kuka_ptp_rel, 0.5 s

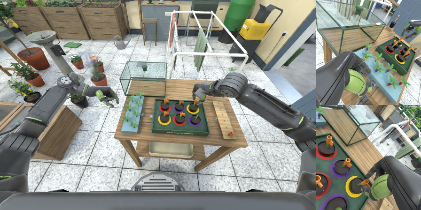R joints 51 54 -51 120 49 -75 40, 478 -196 107, 2 1 -100, 96 28 2, 10, tips 15 29 124, 15 65 125, 7 43 70, -10 40 62, -21 39 56. L joints 42 46 -34 71 114 -83 -5, 474 227 89, -55 -65 -53, -81 57 14, 10, tips 15 -29 124, 16 -64 125, 6 -43 75, -10 -40 66, -21 -39 60. Torso joints 427. Base. Head 0 52. Camera 99 0 550, 62 0 -78, 0 -100 0

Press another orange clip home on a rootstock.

R: PTP_REL {A1 -1.11, A2 2.87, A3 1.19, A4 3.91, A5 0.57, A6 -0.23, A7 1.41}
R: GRIP(9.8)
R: SET_middle({middle_x 0.0, middle_y 0.4, middle_z 1.2})
R: SET_ring({ring_x 0.4, ring_y -0.4, ring_z 3.8})
R: SET_little({little_x -0.1, little_y -0.2, little_z 2.7})
L: PTP_REL {A1 0.05, A2 -0.06, A3 -0.03, A4 -0.13, A5 -0.02, A6 -0.04, A7 -0.04}
L: GRIP(10.2)
